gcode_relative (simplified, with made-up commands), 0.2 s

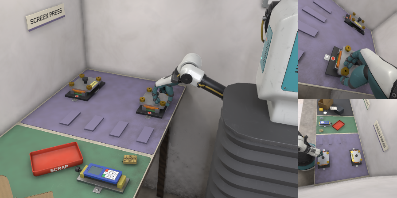R 387 -275 55, 0 0 -100, 96 -29 0, 33, tips 15 22 125, 24 70 125, 6 70 126, -10 40 65, -21 40 57. Base. Camera 197 781 687, 20 -84 -50, -97 -25 4

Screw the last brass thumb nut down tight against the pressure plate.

G91 G1 X0.0 Y0.0 Z0.0 A0.0 B0.0 C1.2 S33.1
M100 (ring) 0.1 -0.1 1.0
M100 (little) -0.4 0.4 1.4
